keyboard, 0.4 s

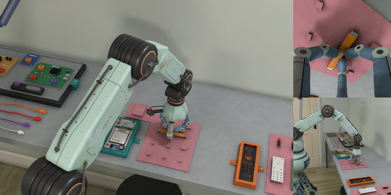R 140 1125 1176, 0 100 0, 27 0 96, 13, tips 0 -16 132, 12 7 132, -12 7 132. Base. Camera 1989, 3 63 77, 100 -4 0

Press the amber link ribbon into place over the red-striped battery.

> a14 r18 s2 e9 x4 middle 1 0 0
